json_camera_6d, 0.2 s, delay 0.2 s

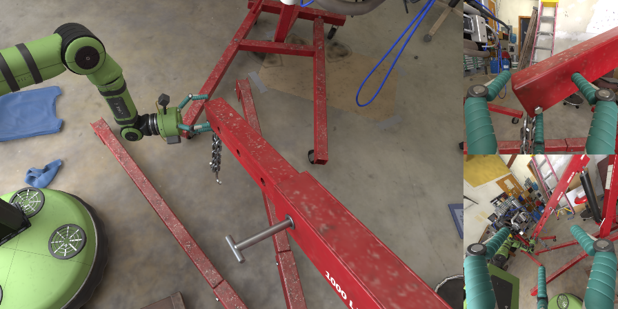R -561 305 227, 88 -35 33, 45 84 -31, 102. L -58 -108 922, 99 -14 -4, 3 49 -87, 102. Camera 1550, 7 -46 -88
{"right": {"position": [-0.561, 0.305, 0.227], "rotation": [0.168, -0.414, -0.894, 0.448, 0.841, -0.305], "gripper": 0.102}, "left": {"position": [-0.058, -0.108, 0.922], "rotation": [-0.139, -0.862, -0.487, 0.028, 0.488, -0.872], "gripper": 0.102}}

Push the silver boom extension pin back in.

{"right": {"position": [-0.560, 0.308, 0.227], "rotation": [0.169, -0.411, -0.896, 0.447, 0.842, -0.302], "gripper": 0.102}, "left": {"position": [-0.091, -0.097, 0.916], "rotation": [-0.140, -0.861, -0.489, 0.037, 0.488, -0.872], "gripper": 0.102}}
